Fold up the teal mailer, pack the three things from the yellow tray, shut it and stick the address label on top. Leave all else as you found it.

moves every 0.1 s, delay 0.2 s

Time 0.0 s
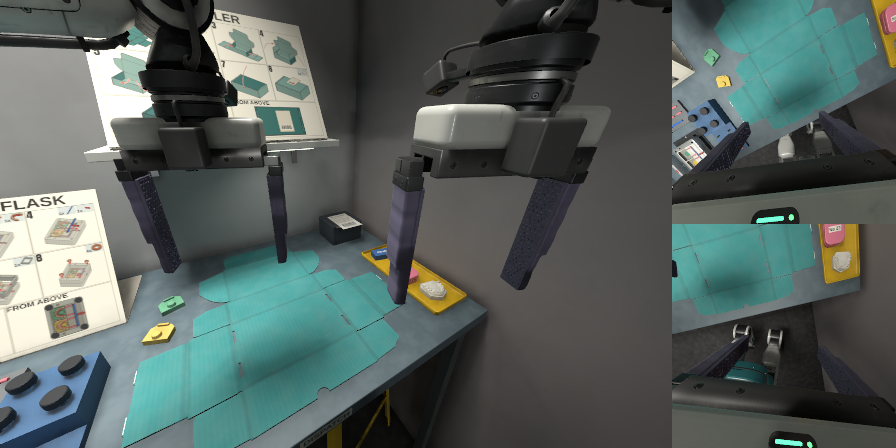C526 R534548298500600500599500515128e602496270 L465550313500600500599500516128e413496260 E491525

hold
E493510
E476533
E458559
E449572
E456562
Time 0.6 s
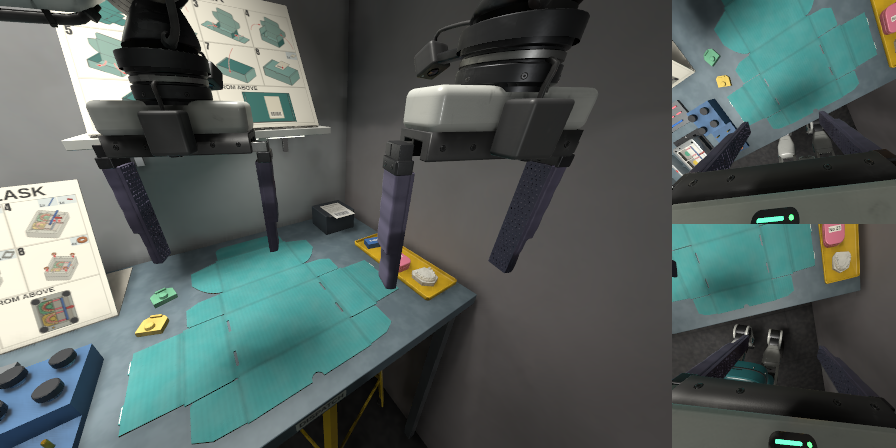C530 R530546300500600500598500521128e599495275 L460548311500600500598500521128e411495256 E488529

hold
hold
hold
hold
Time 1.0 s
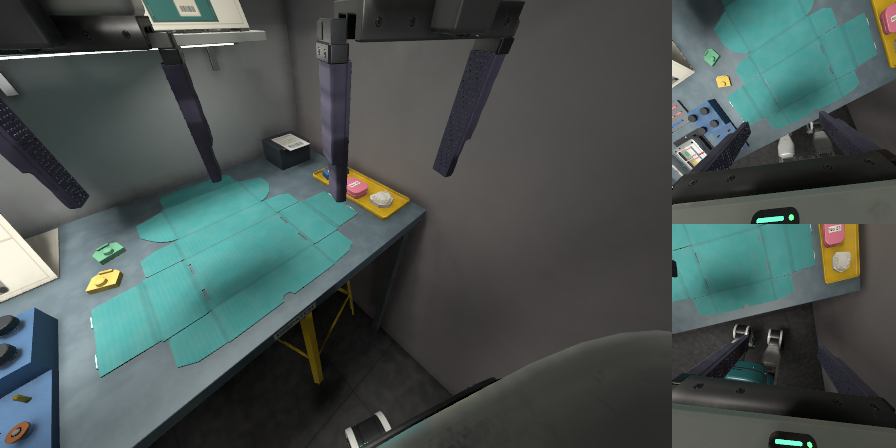C543 R518541304500600500593500537128e590489291 L447543304500600500593500537128e408489241 E479543

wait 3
R500498500 L500498500
R500492500e500492500 L500492500e500492500
R500484500e500483500 L500484500e500483500
R500478500e500478500 L500478500e500478500
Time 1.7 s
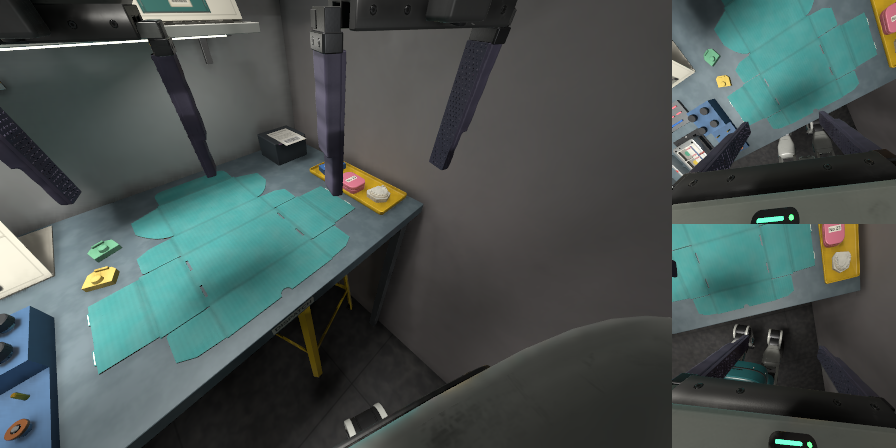C544 R516540304500600500593500538128e589489293 L446542303500600500592500538128e408489240 E478544

R500475500e499478500 L500475500e501478500
R500475500e499478500 L500475500e501478500
R500478500e500479500 L500477500e500479500
R500480500e500479500 L500479500e500479500
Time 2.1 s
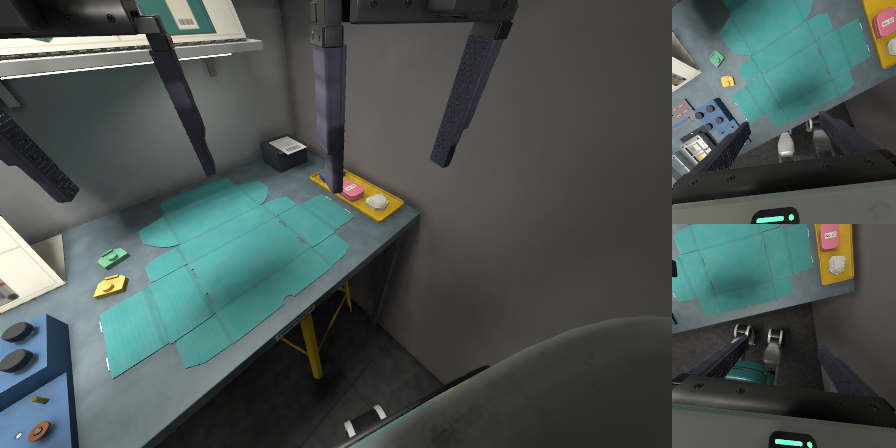C544 R516540304500600500593500538128e589488293 L446542303500600500592500538128e408487240 E478544

R500484500e501480500 L500484500e499480500
R500491500e501486501 L500492500e498486500
R500498500
hold
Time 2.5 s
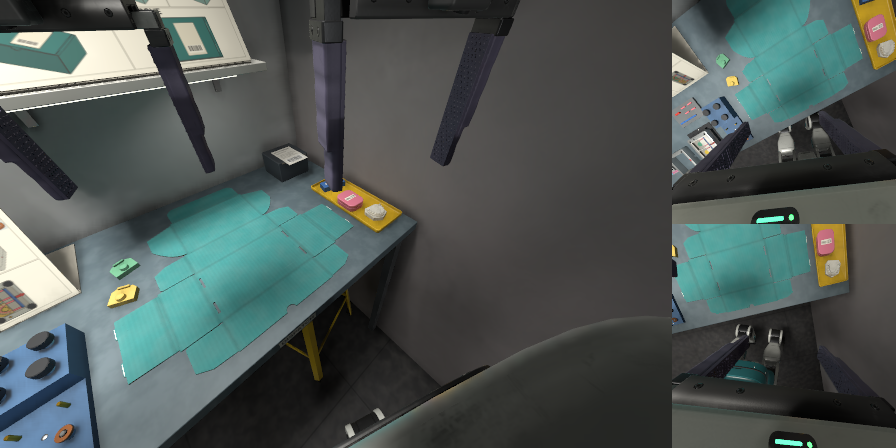C544 R516540304500600500592500538128e589489293 L446541303500600500592500538128e408489240 E478544

hold
hold
hold
B495500495
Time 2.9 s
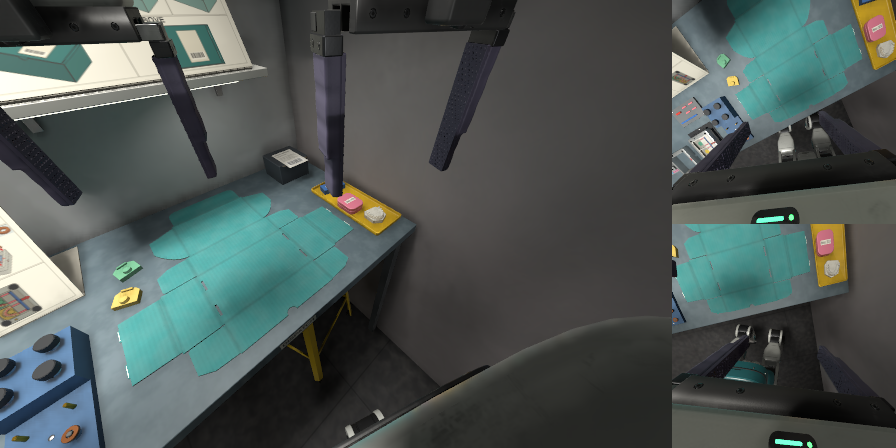C544 R516541304500600500593500538128e589489293 L446543303500600500592500538128e408489240 E478544

B483500485
B468501472
B454502461
R502499498 L502498498 B446502454
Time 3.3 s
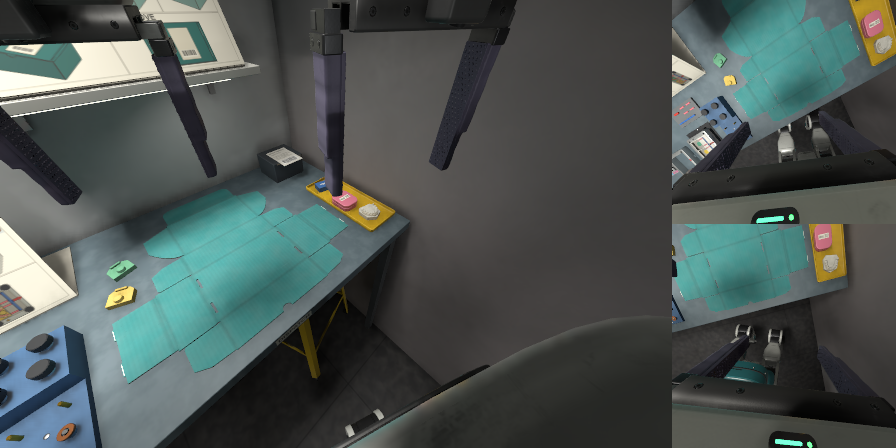C545 R516541304500600500593500538128e588489295 L446543303500600500592500538128e407489240 E478544

B443502451
B444502452
B450502456
B460502465
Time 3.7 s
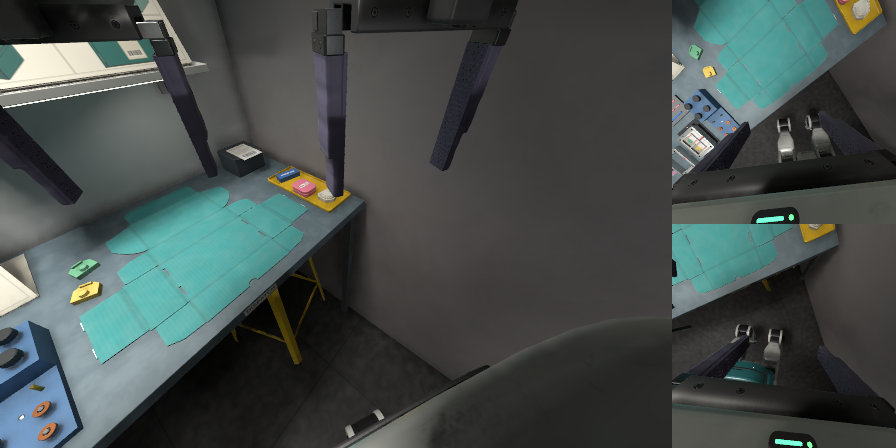C544 R517541304500600500593500538128e586489297 L446542303500600500592500538128e406489241 E478544

B474501477
B489500491
R498501502 L498502502 B499500505
B501500520
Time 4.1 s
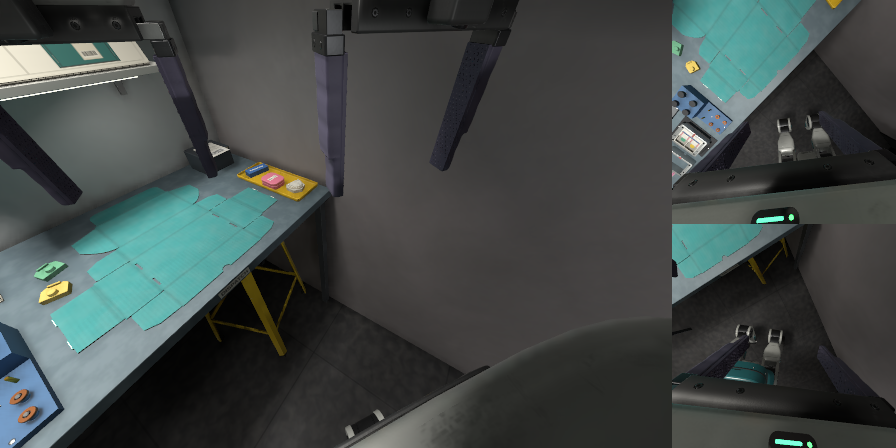C544 R517541304499600500592500538128e589489294 L446542303500600500592500538128e407489241 E478544

B499500534
R499499499 L499499498 B497500547
B496500557
B496500565
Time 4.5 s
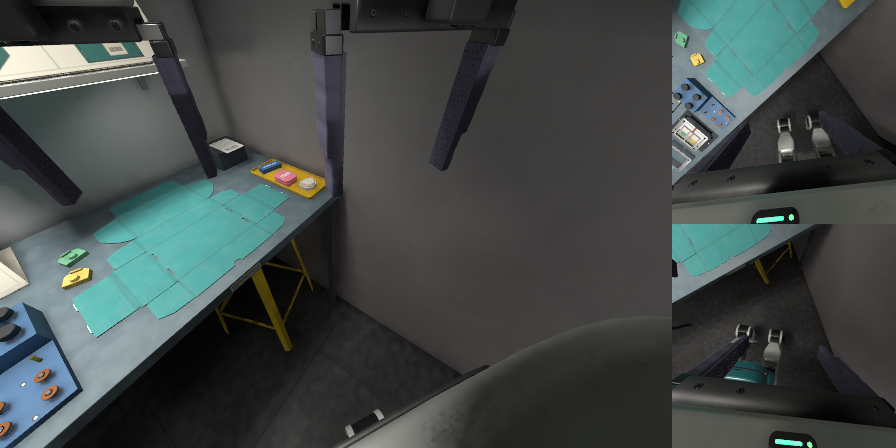C544 R516541304500600500593500538128e591489291 L446543303500600500592500538128e408489242 E478544

B496500570
L500499499 B496500573
B496500571
B496499566
